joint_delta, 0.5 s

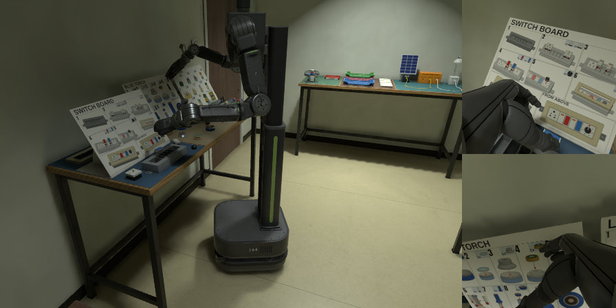R joints -15 46 20 123 57 -65 77, 454 -330 280, 32 73 -61, 72 -60 -34, 81, tips 13 -10 103, 18 89 104, 3 90 105, -11 90 102, -24 88 86. L joints -16 14 25 105 70 -58 2, 421 292 139, 23 -75 -62, -96 -28 -1, 36, tips 13 -6 106, 13 -72 107, 5 -36 61, -8 -34 55, -18 -33 49. Torso joints 872. Base. Camera 181 1553 567, -4 -92 -40, -100 5 -1

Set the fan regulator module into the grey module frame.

L562508537425288571649514t500510498i500490498m501500499r500500501l500500500
